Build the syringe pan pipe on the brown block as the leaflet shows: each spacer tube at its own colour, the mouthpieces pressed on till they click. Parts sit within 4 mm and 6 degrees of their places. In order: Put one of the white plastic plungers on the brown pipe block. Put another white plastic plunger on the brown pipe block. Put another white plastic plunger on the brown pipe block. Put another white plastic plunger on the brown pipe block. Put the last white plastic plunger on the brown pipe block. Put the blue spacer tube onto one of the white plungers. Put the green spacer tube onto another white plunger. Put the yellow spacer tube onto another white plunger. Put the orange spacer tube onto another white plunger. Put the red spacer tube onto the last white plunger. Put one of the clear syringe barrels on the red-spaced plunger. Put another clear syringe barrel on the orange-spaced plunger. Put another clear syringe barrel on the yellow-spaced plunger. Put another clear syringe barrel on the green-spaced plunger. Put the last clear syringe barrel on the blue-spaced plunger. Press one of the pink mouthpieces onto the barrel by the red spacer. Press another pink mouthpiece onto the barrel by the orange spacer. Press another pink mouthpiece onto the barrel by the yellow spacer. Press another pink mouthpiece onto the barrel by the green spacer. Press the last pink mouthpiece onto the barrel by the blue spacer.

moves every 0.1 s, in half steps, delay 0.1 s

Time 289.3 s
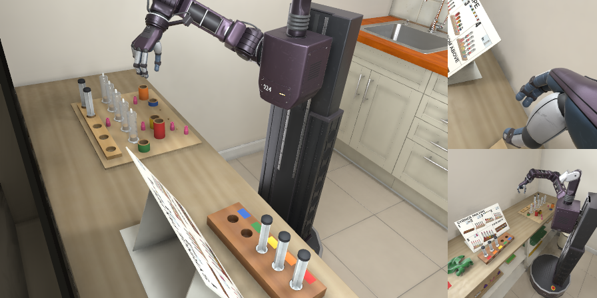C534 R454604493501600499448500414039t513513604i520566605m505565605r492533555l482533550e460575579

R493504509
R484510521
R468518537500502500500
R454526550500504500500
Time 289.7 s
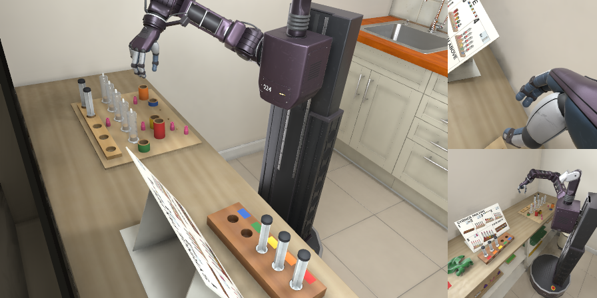C534 R451606496501600499448499414039t513513604i520566605m505565605r492533555l482533550e460576582

R443532560
R437534567501504502500
R434534572
R434536572503504501500
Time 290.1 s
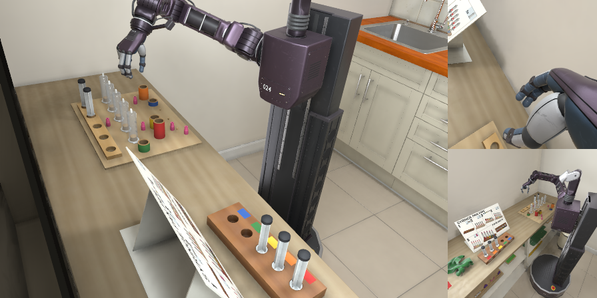C534 R439612509501600499446499416039t513513604i520566605m505565605r492533555l482533550e460585592

R434536572502504499500
R435536569500504500500e514532540
R434536570501504502500e515526535
R432536573501504502500e516522533
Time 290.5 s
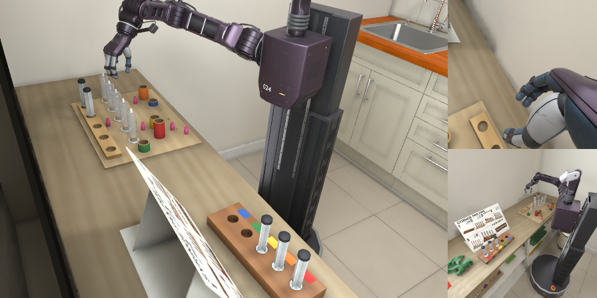C534 R424620524501600499444500417039t513513604i520566605m505565605r492533555l482533550e463593602

R432536573501504502500e511524524
R434536570501504502500e509522518
R434536570501504502500
R434536572501504502500
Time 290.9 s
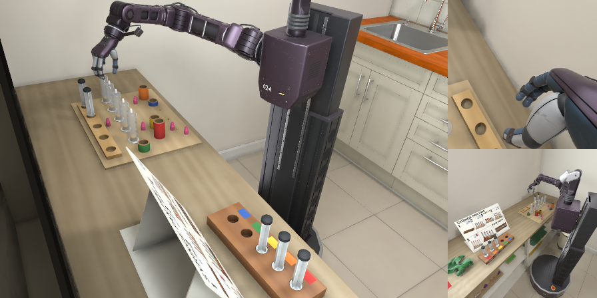C534 R410628539501600499442500419039t513513604i520566605m505565605r492533555l482533550e465598607

R434536572502504499500
R434536570502504499500
R433534568501504502500
R435534568501504504500
